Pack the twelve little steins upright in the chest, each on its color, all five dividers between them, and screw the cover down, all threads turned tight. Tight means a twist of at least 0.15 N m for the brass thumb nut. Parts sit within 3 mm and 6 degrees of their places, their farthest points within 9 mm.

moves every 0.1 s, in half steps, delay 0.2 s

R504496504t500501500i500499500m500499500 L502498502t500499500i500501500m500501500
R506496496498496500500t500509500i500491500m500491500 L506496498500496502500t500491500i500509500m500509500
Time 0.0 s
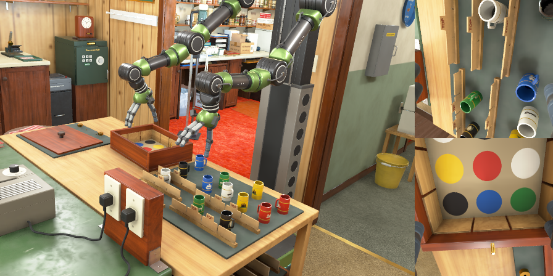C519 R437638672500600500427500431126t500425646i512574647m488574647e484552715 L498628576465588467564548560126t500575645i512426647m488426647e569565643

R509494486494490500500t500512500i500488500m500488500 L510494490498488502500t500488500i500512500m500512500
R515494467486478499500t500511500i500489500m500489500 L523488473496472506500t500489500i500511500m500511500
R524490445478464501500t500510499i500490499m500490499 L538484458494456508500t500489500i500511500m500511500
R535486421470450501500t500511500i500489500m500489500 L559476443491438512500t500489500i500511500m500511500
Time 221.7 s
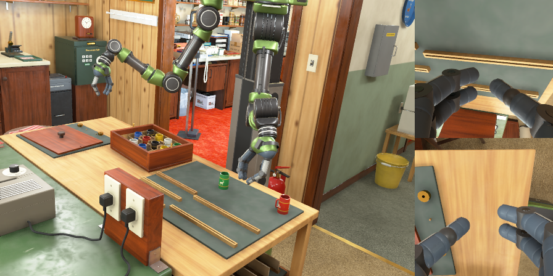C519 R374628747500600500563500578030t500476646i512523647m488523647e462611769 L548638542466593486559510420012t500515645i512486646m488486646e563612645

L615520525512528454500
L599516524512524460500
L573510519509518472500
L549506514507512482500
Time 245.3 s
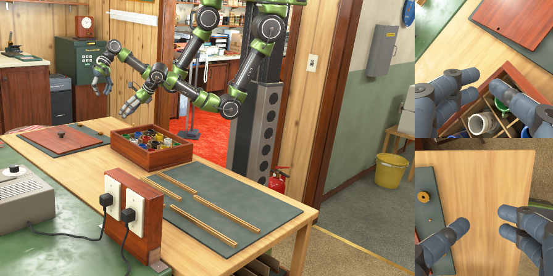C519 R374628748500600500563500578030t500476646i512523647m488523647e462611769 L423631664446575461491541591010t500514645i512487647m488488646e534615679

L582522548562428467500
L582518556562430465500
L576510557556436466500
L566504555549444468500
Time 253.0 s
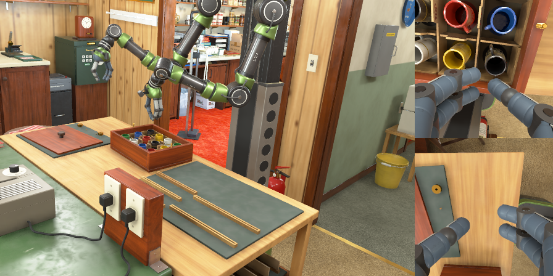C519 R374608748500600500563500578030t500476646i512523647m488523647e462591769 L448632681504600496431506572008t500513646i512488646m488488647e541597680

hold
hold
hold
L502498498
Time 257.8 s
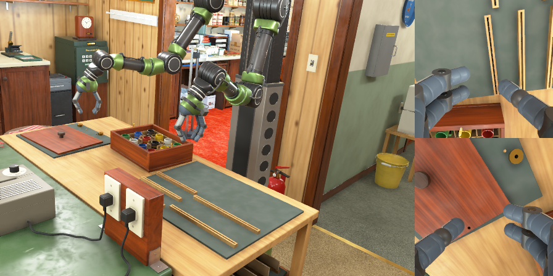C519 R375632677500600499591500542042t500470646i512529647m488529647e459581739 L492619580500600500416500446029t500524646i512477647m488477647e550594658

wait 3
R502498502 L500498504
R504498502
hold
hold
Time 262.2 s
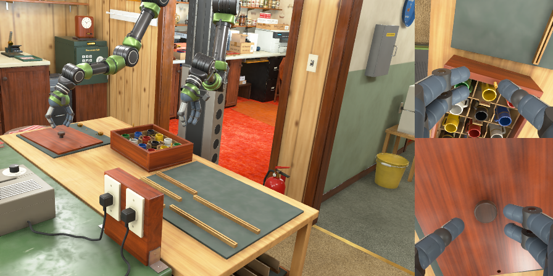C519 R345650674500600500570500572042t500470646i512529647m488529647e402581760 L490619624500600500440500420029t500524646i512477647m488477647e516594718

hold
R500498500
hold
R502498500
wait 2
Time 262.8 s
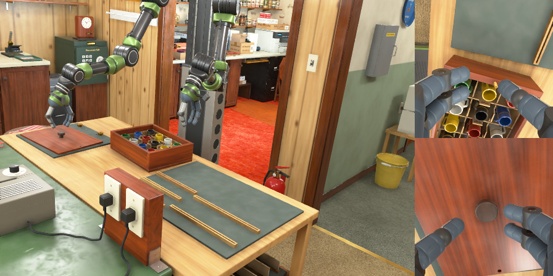C519 R345650674500600500570500572042t500470646i512529647m488529647e402580760 L490619624500600500440500420029t500524646i512477647m488477647e516594718

hold
R502510502
R502520504
R504534504
R504542502
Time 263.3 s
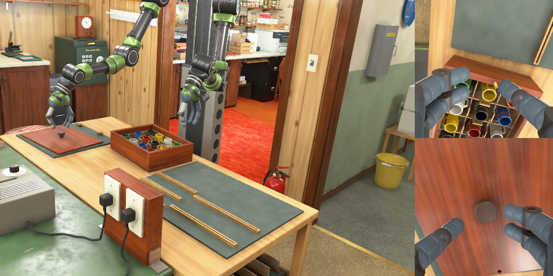C519 R345651674500600500570500572042t500470646i512529647m488529647e402580760 L490619624500600500440500420029t500524646i512477647m488477647e516594718

R504542502
R502532502t500504500i500496500m500495500
R500520502t500505500i500495500m500494500
Rt500505500i500495500m500494500
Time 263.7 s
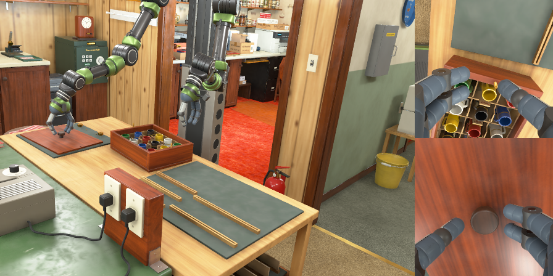C519 R346659674500600500570500572040t500471646i512528647m488528647e401579758 L490619624500600500440500420029t500524646i512477647m488477647e516594718

Rt500505500i500495500m500494500
Rt500505500i500495500m500494500
Rt500505500i500495500m500494500
Rt500503500i500495500m500499499
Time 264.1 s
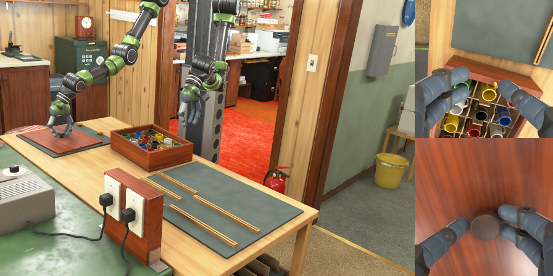C519 R346660674500600500570500572027t500477646i512522647m488522647e401578758 L490619624500600500440500420029t500524646i512477647m488477647e516594718

Rt500501500i500499500m500497499
Rt500511496i500493498m500489497
R502500502t500521491i500485494m500482494
hold
Rm500483494
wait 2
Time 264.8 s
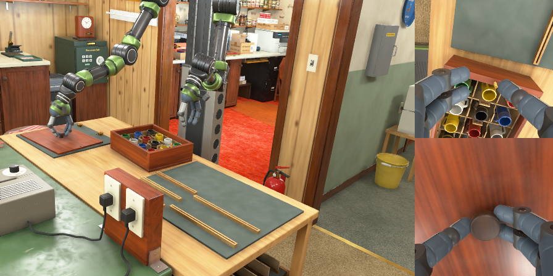C519 R346660674500600500570500572022t500480645i512519646m488520647e401578758 L490619624500600500440500420029t500524646i512477647m488477647e516594718

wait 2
R504498504
hold
Rt500520491i500485494m500482493
Rt500523490i500483494m500480492
Rt500525488i500481493m500478491
R502490502t500527487i500480492m500477491
R502478502
R500452502
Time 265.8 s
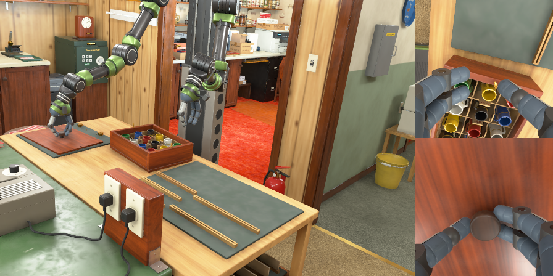C519 R346660674500600500570500572022t500480645i512519646m488519647e401579758 L490619624500600500440500420029t500524646i512477647m488477647e516594718

R498422502
R500394502
R500376502
R520382499500502500500
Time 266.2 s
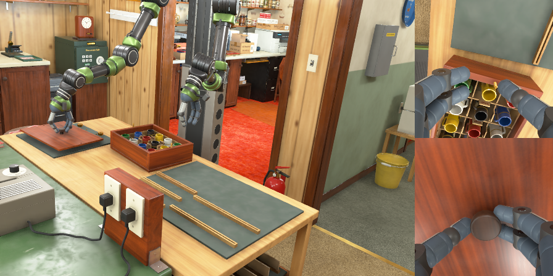C519 R346651674500600500570500572022t500481645i512519646m488520647e403581761 L490619624501600500440500420029t500524646i512477647m488477647e516594718

R552406492
R589440486502504500500
R613468481500506500500
R625486479500506500500
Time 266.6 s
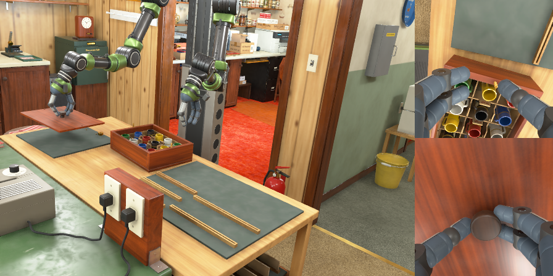C519 R351633673500600500570500571022t500481644i512519646m488520647e407583762 L490619624501600500440500420029t500524646i512477647m488477647e516594718

R629496480500506498500
R629496478500506498500t500525488m500476490
R629498478500506498500
R629496480500506500500
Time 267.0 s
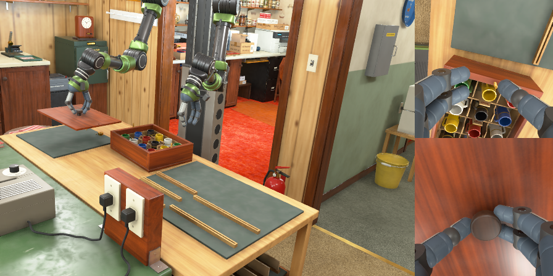C519 R374630668500600500573500569022t500481644i512519646m488520647e416585762 L490619624500600500440500420029t500524646i512477647m488477647e516594718

R627496480500506500500
R627496480500506500500
R629496478500506500500
R629494478500506500500
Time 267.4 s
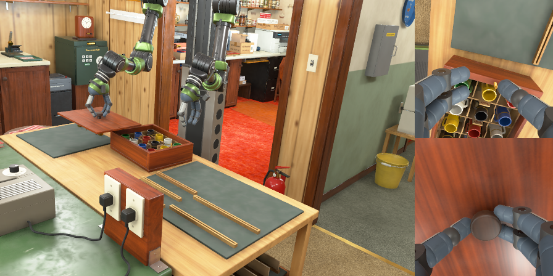C519 R397631664500600500575500566022t500481644i512519646m488520647e424586761 L490619624500600500440500420029t500524646i512477647m488477647e516594718

R629496480500506498500
R627496480500506498500
R627496480500506498500
R627496480500506500500
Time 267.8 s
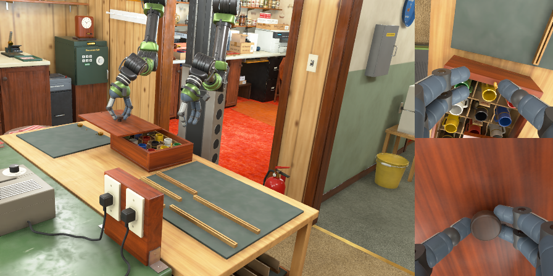C519 R420631659500600500578500563022t500481644i512519646m488520647e433583756 L490619624500600500440500420029t500524646i512477647m488477647e516594718

R623494481500506500500
R605498485
R574506491500504500500
R542510496
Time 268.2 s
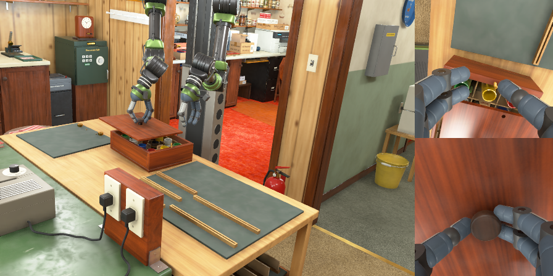C519 R443631655500600500580500560022t500481644i512519646m488520647e442578750 L490619624500600500440500420029t500524646i512477647m488477647e516594718

hold
R502500502498500498500
hold
hold
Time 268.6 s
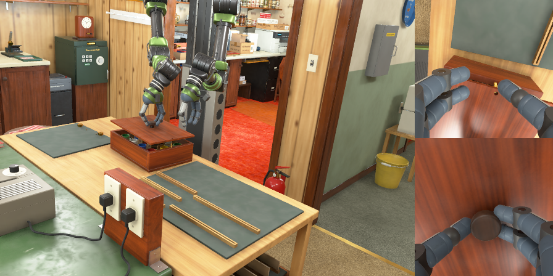C519 R450632653500600500581500559022t500481644i512519646m488520647e445576748 L490619624500600500440500420029t500524646i512477647m488477647e516594718

R500496504
hold
hold
R498496504
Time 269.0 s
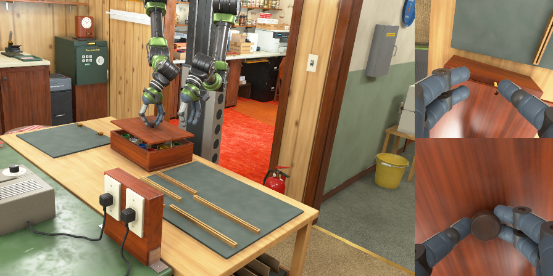C519 R450633653500600500581500559022t500481644i512519646m488520647e445576749 L490619624500600500440500420029t500524646i512477647m488477647e516594718

hold
hold
hold
R498502504502502498500
R496508504502502494500
